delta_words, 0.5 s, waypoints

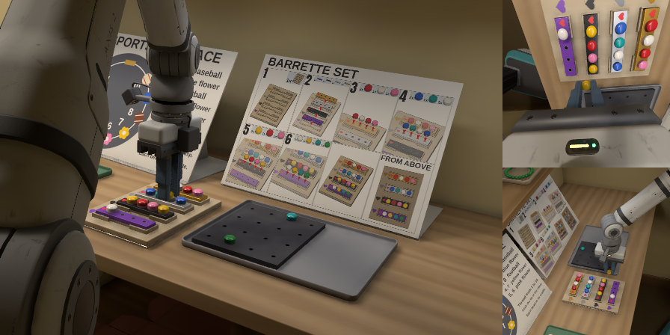R -111 342 893, 0 100 -1, 48 1 88, 16. Camera 419, 2 31 95, 100 -8 0

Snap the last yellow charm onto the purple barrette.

R left 72 down 8 away 2 tipaway 0 close 16
